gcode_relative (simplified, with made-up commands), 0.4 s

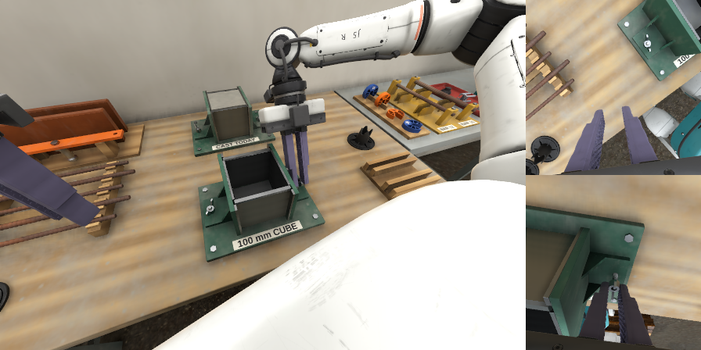R 318 -241 854, -53 11 -84, -21 -98 0, 15. L 347 112 984, 0 0 -100, -67 -74 0, 28. Base. Head -30 50. Camera 137 -39 1177, 56 -32 -77, -50 -87 0

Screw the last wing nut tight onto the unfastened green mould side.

T1 G91 G1 X-0.4 Y-0.1 Z-11.7 A0.0 B0.0 C0.0 S0.0
